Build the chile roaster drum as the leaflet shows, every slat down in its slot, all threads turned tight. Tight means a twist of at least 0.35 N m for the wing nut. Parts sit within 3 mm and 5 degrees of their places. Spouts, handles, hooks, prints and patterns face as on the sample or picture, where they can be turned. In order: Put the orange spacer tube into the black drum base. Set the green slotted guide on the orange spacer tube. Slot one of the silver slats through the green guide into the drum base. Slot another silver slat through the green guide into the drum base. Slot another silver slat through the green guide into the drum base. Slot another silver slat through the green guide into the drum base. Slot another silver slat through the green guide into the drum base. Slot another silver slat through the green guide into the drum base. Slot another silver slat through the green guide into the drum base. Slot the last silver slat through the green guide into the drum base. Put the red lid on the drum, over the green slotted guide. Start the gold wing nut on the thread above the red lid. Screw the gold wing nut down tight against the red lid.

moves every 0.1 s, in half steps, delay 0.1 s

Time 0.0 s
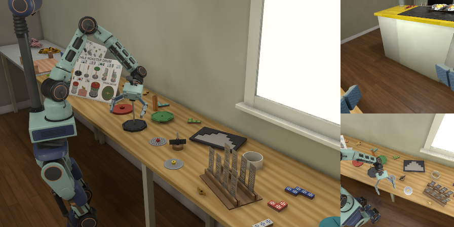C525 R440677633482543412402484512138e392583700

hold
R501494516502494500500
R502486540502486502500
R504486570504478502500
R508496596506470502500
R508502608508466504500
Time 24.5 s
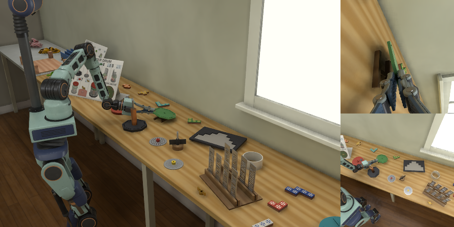C525 R464727754597522504522403501006e371627747

R500498498
hold
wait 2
R500490500501500490500
R500482500501500480500
R500478500501500476500
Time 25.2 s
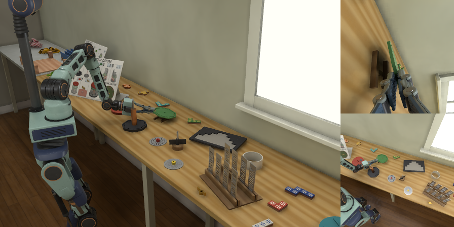C525 R464726753598518504518402501006e371628747

R500474500501500476500
R500464500501500478500
R498452498501502480500
R488428495501506486500e474462496
R473408492502508494500e467426484
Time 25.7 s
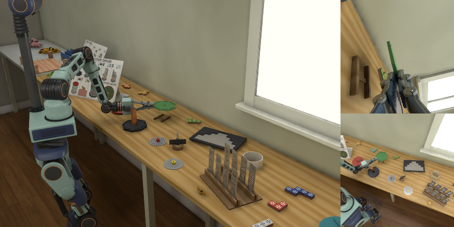C525 R463714753600499503499400501006e366631749

R453402483500516496500e462408474
R438412476500522496500e458416472
R426424474500526496500
R416436471500528496500
R410446467500530496500
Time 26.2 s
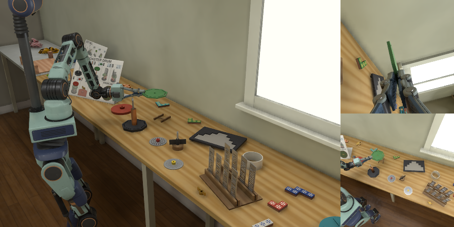C525 R448693748599498485498400500006e357612743

R406454463498534496500
R402474464498534496500
R406496467500532496500
R437522478498522496500
R469536490498510496500
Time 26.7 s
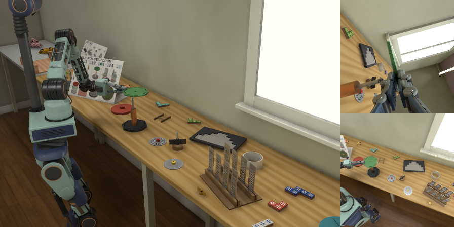C525 R422687739590496456497400502006e348607740

R490528497
hold
hold
R500500500
hold
hold
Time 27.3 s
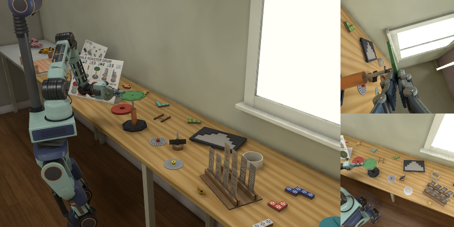C525 R420690738589496455496400502006e348610742

hold
hold
hold
R498498500
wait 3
R500502500
R500506500498500498500
R500510502
R498510502498500496500
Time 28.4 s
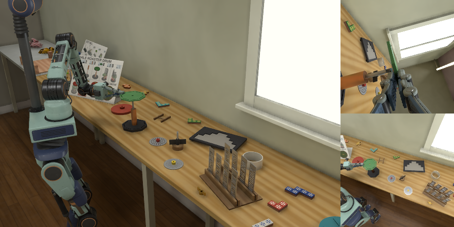C525 R420692739589495455496400503006e348612743

R498508500
R500508500
R500508500
R500508500
R498508500
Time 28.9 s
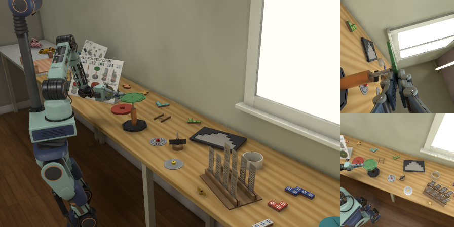C525 R420694739589494455495400503006e347615744

R500508500
R500508500
R500508500
R500508498
R500508498
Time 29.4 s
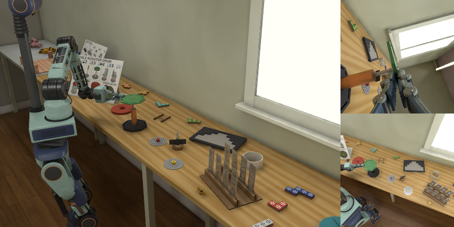C525 R420697739589494455495400503006e348617745

R500510500
R500510500
R500506500
hold
hold
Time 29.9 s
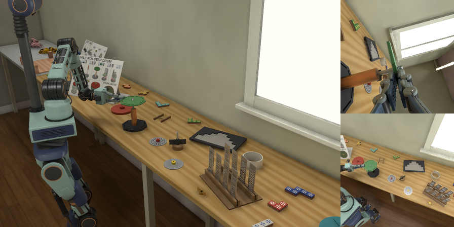C525 R420699739589494455495400503006e348619746

R500516500
R500536500
R498544500
R498542498
R500532500
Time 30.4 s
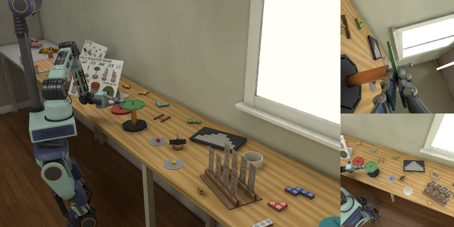C525 R420708739589494455495400503006e348627749

R500522500498500498500
hold
hold
R500498500
hold
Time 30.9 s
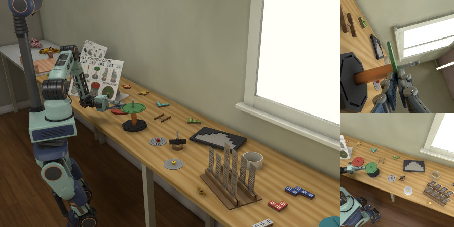C525 R420711739589494455495400504006e348630750

R500500500500500500516
hold
hold
hold
R496500502
R477500511
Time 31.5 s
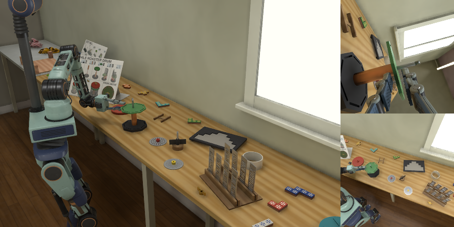C525 R420711739589494455495400504022e348630750

R457496521
R461470518
R477444511
R492438504
R498446502
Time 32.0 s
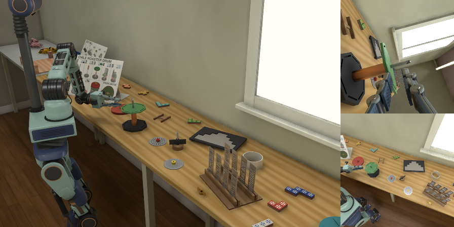C525 R413705742589494455495400503022e344625748

R500470500
hold
hold
hold
B500498502
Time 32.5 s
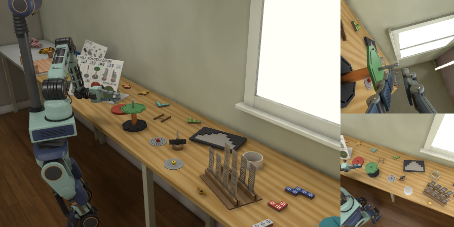C525 R412697743589494455495400504022e344618746

B502494507
B503488515
B505481523
B507475530
B508471536
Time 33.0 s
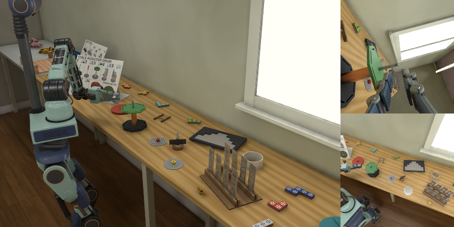C525 R411697741591494459495400503022e343618739

B509469539
B509467541
B510466541
B509467540
B509470537
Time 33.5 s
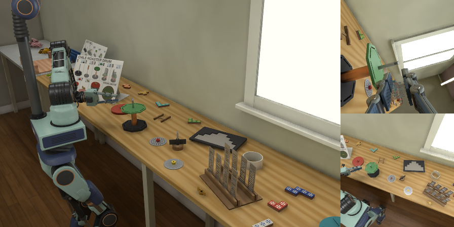C525 R410697736596494474494400502022e342618723

B507474532
R500500502 B506479526
B504485519
B503491512
hold
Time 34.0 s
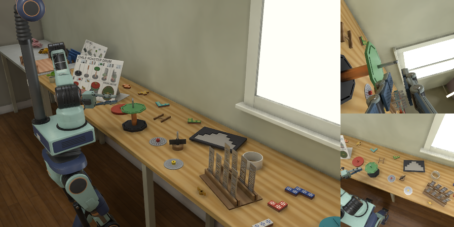C525 R409697732599494484494400502022e343618714

hold
hold
hold
hold
R515490483506504498500
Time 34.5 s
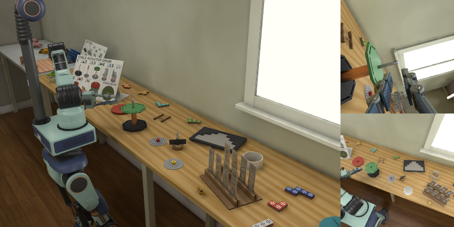C525 R409697732599494484494400502022e343618715

R532478462514508497500
R555476441522514495500
R570482426528520492518
R573488420528522492500
R573488420528522494500
